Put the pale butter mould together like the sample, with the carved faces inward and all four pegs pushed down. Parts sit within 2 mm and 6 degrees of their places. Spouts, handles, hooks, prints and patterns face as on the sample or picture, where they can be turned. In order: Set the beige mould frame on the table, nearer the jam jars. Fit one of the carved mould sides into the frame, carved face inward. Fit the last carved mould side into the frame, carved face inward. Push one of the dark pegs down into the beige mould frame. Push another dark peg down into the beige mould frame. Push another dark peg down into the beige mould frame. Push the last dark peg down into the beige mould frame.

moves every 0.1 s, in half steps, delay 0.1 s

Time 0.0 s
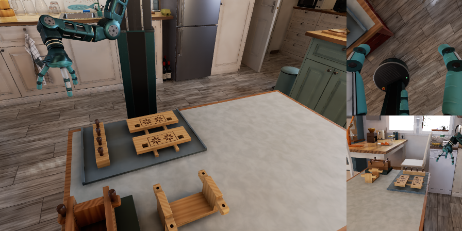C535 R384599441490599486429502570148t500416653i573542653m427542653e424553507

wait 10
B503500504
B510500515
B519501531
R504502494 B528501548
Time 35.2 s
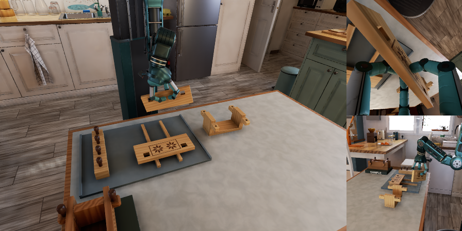C535 R501604430535593505583466544016t500485634i517510636m488507635e481574491

R603468494490568446500t500501499
R603476494502572447500t500502498i489494493m506496494
R601486495511574447500t500503498i488493493m507496494
R595494501519576454500
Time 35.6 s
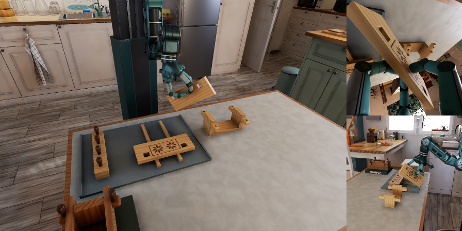C535 R523598428562575476578437504016t500485634i517510636m488507635e480575497

R588500509526578459500i488493492m508496494
R577506519532580466500
R565510530535580471500
R551514542538582478500
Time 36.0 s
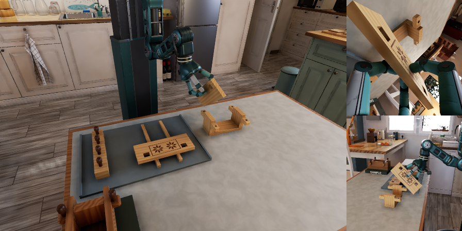C535 R539598430560565453547424455016t500485634i517510636m488507635e479575499

R538516548540582482500
R525516553540582486500t500503498
R514518554543580487500
R507524553547580491500
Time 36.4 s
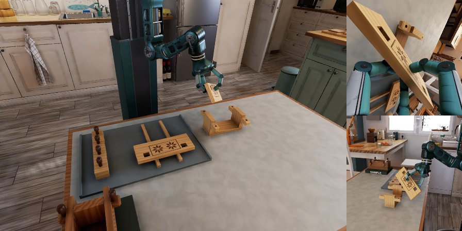C535 R546601440536574443501438421016t500485634i517510636m488507635e480575498

R505530549552578496500
R511536535557572502500
R519542515561564505500
R521540485563554508500
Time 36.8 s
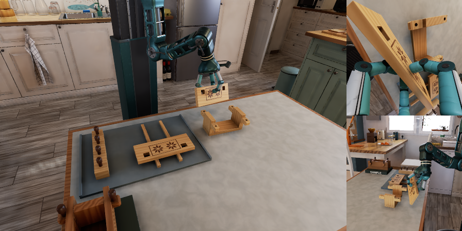C535 R547608449510592462456470416016t500485634i517510636m488507635e484574495

R521536462560542507500
R514534457547528503500
R505536466530514501500m507496494
R501532484513506500500
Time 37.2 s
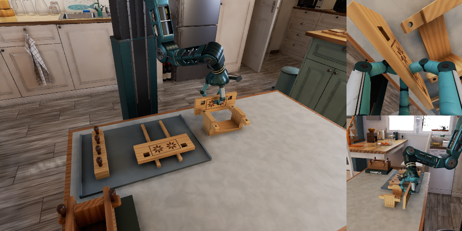C535 R551617443500600497435498424016t500485634i517510636m488507635e495571481

R500522496
hold
hold
R500500500
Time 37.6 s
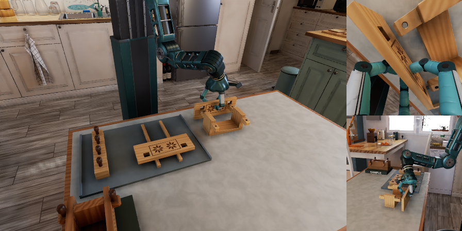C535 R551621442500600501433500425016t500485634i517510636m488507635e497570478

hold
hold
R499504498497500499500
R497508495496502500500
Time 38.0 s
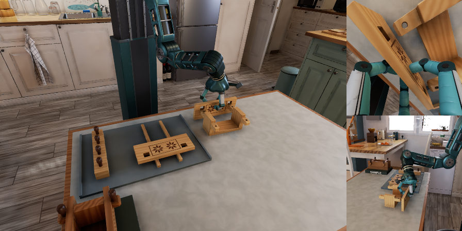C535 R551621442500600500433500425016t500485634i517510636m488507635e496571479

R495512494
R496510493498502501500
R498508492498502501500
R502502490
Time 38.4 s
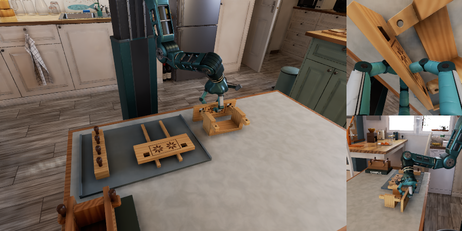C535 R550623441500600498432499426016t500485634i517510636m488507635e496571479

R503500489
R504500487
R504500487
R504500487
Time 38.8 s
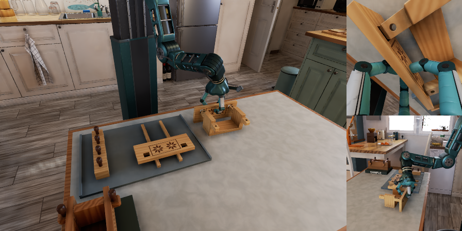C535 R551623438499600498432498427016t500485634i517510636m488507635e497570478

R507500483m508496494
R507500478i487493492
R508500476
R507500474
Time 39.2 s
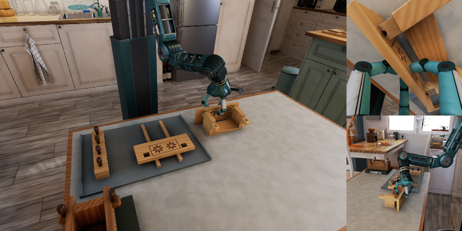C535 R552623435499600498432498426016t500485634i517510636m488507635e499569475

R508500476
R508500480
R506500486
R503500489
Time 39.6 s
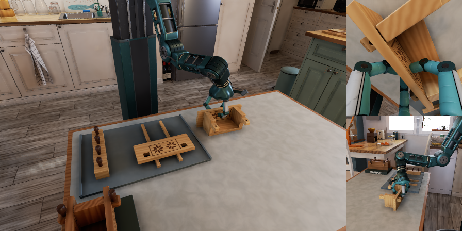C535 R553623430499600498432498427016t500485634i517510636m488507635e501567471

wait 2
Ri488493492m507496494
hold
Rt500502498
Rt500497501i494496496m501499498
Rt500488504i504502501m491505502
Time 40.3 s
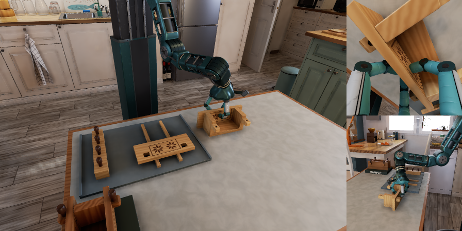C535 R554623429500600498432498427016t500485634i517510636m488507635e502567470

Rt500482505i512507503m483510504
Rt500482504i514508503m482510504
Rt500490502
Ri505503501m495503501
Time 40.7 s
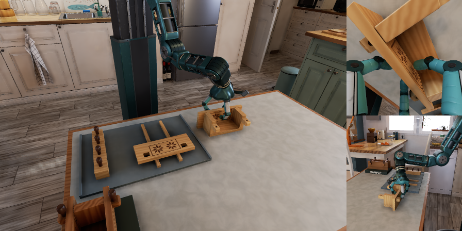C535 R554623429500600498432498427047t500467639i527516639m473516639e502566470

hold
hold
R500498500
R500494500
R500488500
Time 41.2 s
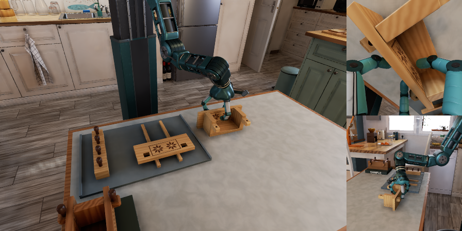C535 R554623429499600498432498427053t500465639i530517639m470517639e502567470

R500480500
R500464500
R497448495497500499500
R488440472489498492500
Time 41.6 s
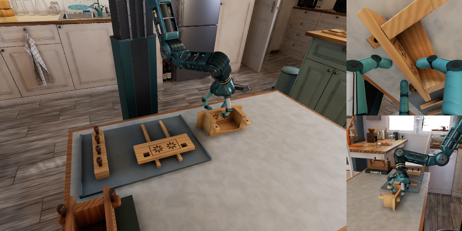C535 R554618429500600498432498427053t500465639i530517639m470517639e502566470

R474444446482496487500
R462460421475496481500
R453478405469496480500
R446494399469496480500
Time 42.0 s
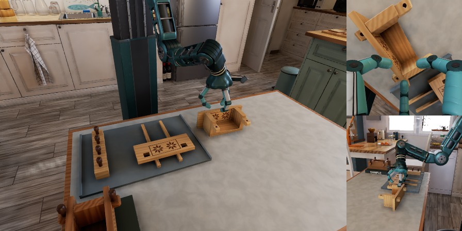C535 R548608417510598484434495425053t500465639i530517639m470517639e499567468

R444504400471498483500
R441512402472498490500
R438518406475498495500
R434524410481498498500
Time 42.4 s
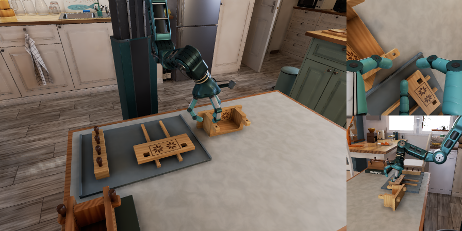C535 R537609396521591465434487426053t500465639i530517639m470517639e492566464

R428528413485500501500
R425528415487500502500
R424526418490500503500
R425524424495500503500
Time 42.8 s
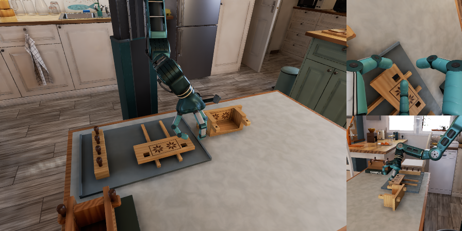C535 R522614377522587456435480427053t500465639i530517639m470517639e488563456

R429520431497502504500
R439516442497502504500
R452512455497502504500
R467510472497500504500
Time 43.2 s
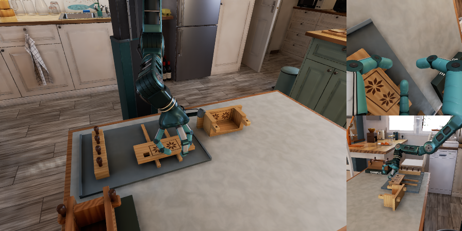C535 R508618364520587454435477428053t500465639i530517639m470517639e483555444

R480506483
R491502491
hold
hold
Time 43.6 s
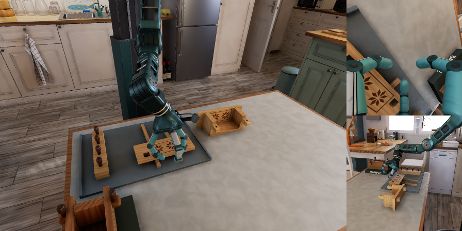C535 R504619360519586453435475428053t500465639i530517639m470517639e481550439

hold
R500506500
R501514497
R501522497
R500526500
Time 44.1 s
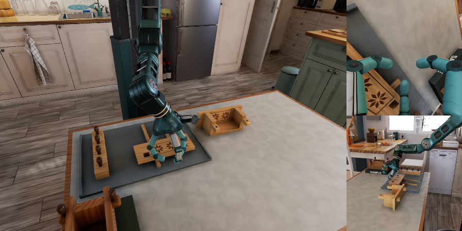C535 R505621360519586453435475428053t500465639i530517639m470517639e481550438

R499524503
R497518504
R497510508
R494504514
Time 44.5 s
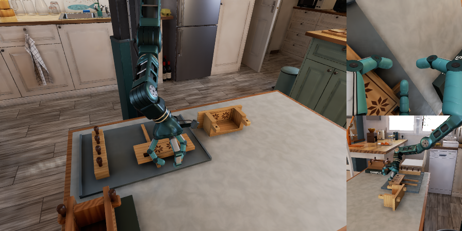C535 R504626360519586453435475428053t500465639i530517639m470517639e481548436

R489500526501502502500
R486502539t500501499
R483502549503500501500
R479502556t500501499
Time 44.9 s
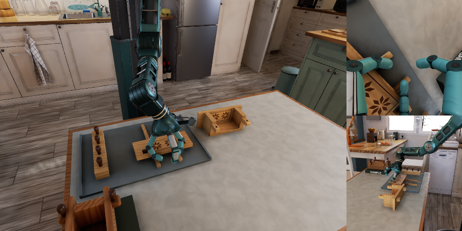C535 R502626366518587454435475429053t500466639i530517639m470517639e480554443

R477502561503500501500t500500501
R477502564503500501500t500499501
R475502565504500503500
R475502565504500503500
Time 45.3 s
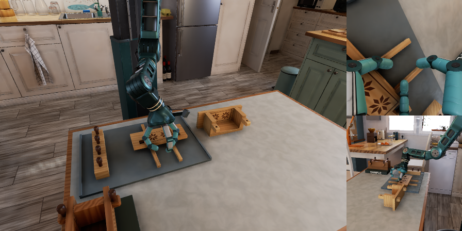C535 R497626379517588455435476428052t500466639i530517639m470517639e478563456

R477502561505500502500
R477502557505500502500
R483502549505500502500
R485502541508500503500
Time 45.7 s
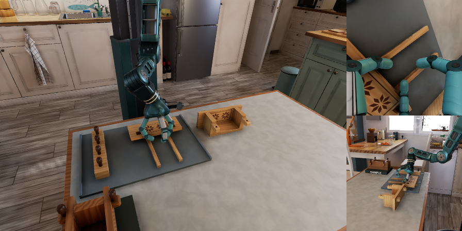C535 R492626391516589458435478427053t500466639i530517639m470517639e477568467

R489502531513500504500
R490500521517500507500
R496494506513500507500
R503486496506502504500
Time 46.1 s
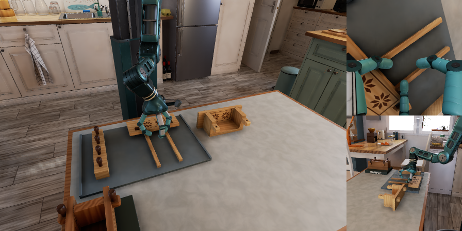C535 R490626397513593467436482425053t500466639i530517639m470517639e477569469

R503480489504518503500
R503478487505538506500
R499484498513562511500
R497492511518580513500
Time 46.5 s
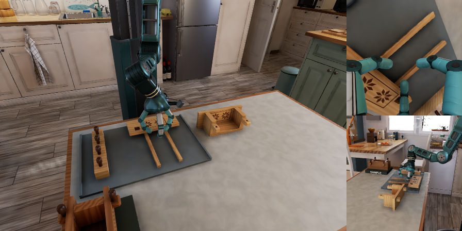C535 R490623395503595469424482437053t500466639i530517639m470517639e478569468

R495500521518592513500
R492502524518594513500
R491502527519596511500
R491502527518596509500
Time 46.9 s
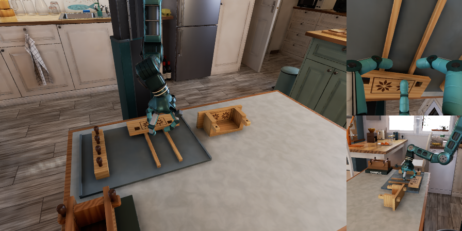C535 R488622400479597488403478492053t500466639i530517639m470517639e480570470

R490504530515596508500
R490502528514596509500
R490502528513594507500
R491502527511592508500
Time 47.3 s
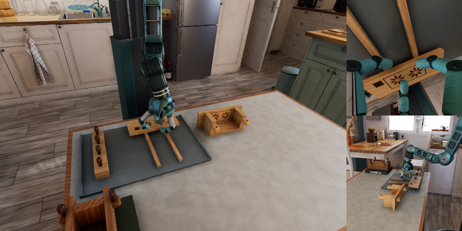C535 R486623406475596516420471552053t500466639i530517639m470517639e481570472

R492504524508580507500
R494502519507566505500
R496502513504546503500
R497502508504530503500
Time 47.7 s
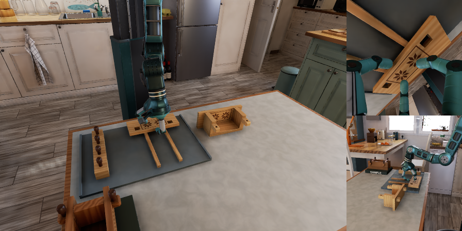C535 R484623411484593533458464584053t500466639i530517639m470517639e481571473

R500508504
R498514505501504502500
R492512524
R485506541
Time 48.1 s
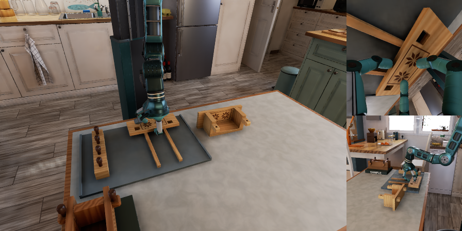C535 R484625413486593535467463587053t500466639i530517639m470517639e481571473

R485506541
R489510531
R492512520
R493512517t500501500i499500500
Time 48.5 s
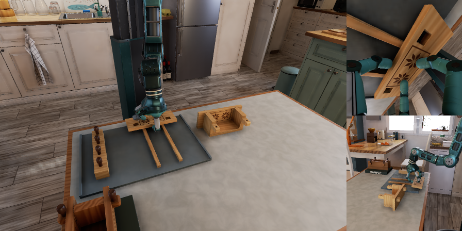C535 R481627420486593534467463587053t500465639i530517639m470517639e480573480

hold
hold
hold
R497504504
R496506509m501500501
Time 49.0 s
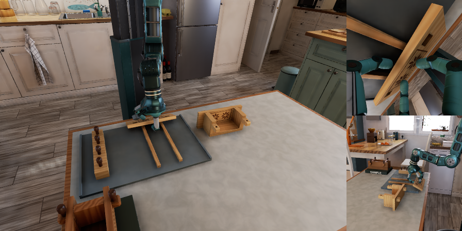C535 R481628422486593535467463587052t500466639i530517639m470517639e480573483

R494506514
R494504514
R496496513
R497488508
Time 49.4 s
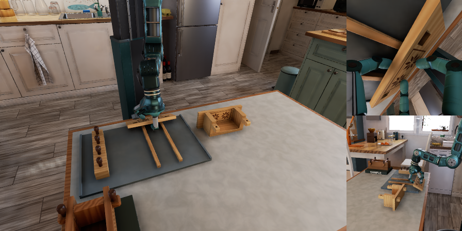C535 R479629424486593535467463587052t500466639i530517639m470517640e480574485

R496480506m500500499
R497476508502500499500
R497474511
R494478514
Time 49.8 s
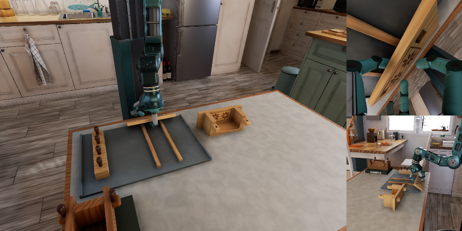C535 R479625426486593535467463587052t500466639i530517639m471517639e480574487

R492482515t500500499
R493484517
R495486516
R495488516
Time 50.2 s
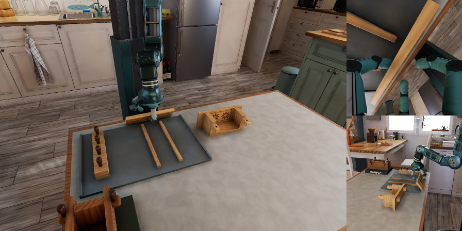C535 R478621429487593535466463586052t500466639i530517639m471517639e480574489

R494492514
R495496512
R498498505
Rt500500501
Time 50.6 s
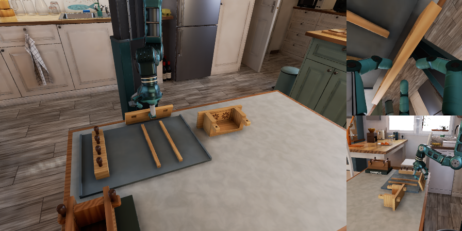C535 R476619432487593535466462586052t500466639i530517639m471517639e479574491

hold
hold
hold
R500504500t500503497i498499497m502499498
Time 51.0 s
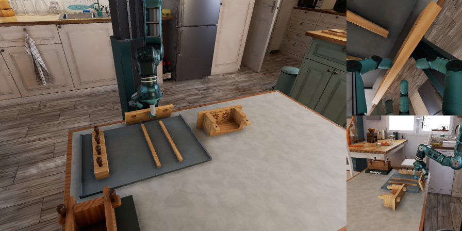C535 R476619432487593535466462586052t500465639i530517639m471517639e479574491

R500508500498502501500t500509497i493496497m507496498
R499514498t500512498i490494498m510494498
R499516498i491495499m509495499
R500514500t500505499i489494499m510494499
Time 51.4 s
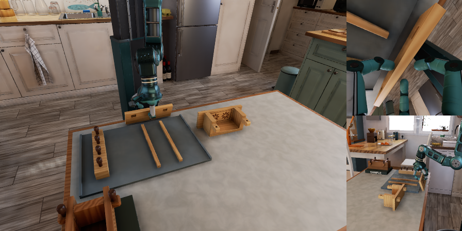C535 R476621432487593535467463587039t500473637i524514637m476514637e479574492

R500508500t500505500i495497500m505497500
R500504500t500505500i496497500m505497500
Rt500503500i497498500
Rt500499499i499500499m501500499
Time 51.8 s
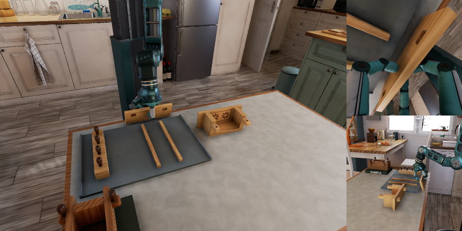C535 R476623432487593535467463587022t500480637i516509637m484509637e479574492

Rt500505495i491495493m509495493
Rt500512491i484491487m516490486
Rt500515489i482489484m519489484
Rt500515490i486492488m515491488
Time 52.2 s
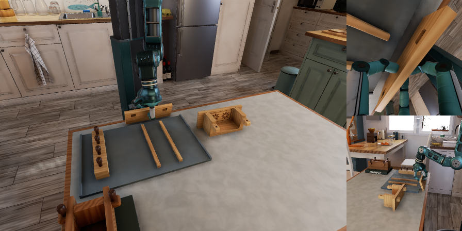C535 R476623432487593535467463587015t500480636i511507634m488507634e479574492

R500492500i488493491m512493491
R502482499500498500500t500516491i492495494m508495494
R505464497501494502500t500515491i493495495m507495495
R511450495500484504500t500513492i496496496m504496496
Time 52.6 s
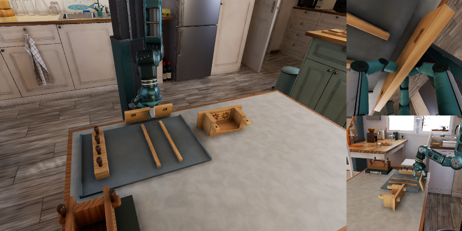C535 R476621432486593535467463587010t500478637i508505633m492505633e479574492

R524450485497460513500t500511493i498497498m502497498
R538458478497434520500t500510495i501498500m499498500
R552468474498418526500t500509495i503499501m498499501
R557474471497412529500t500508495i504499501m496499501
